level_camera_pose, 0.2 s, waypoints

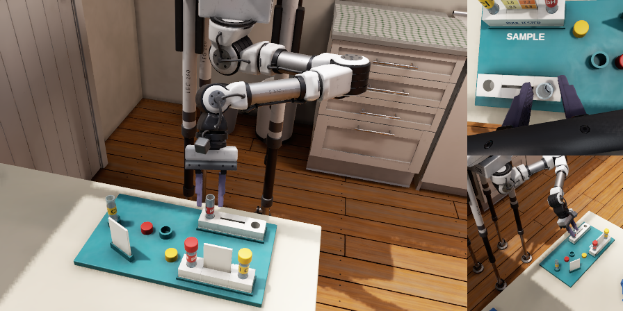R -19 624 671, 1 88 -48, -100 0 -3, 35. Camera 716, 3 59 80, 100 -5 0
R495656418501588452400500497035

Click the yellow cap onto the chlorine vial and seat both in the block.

R495649417502588452400500496042
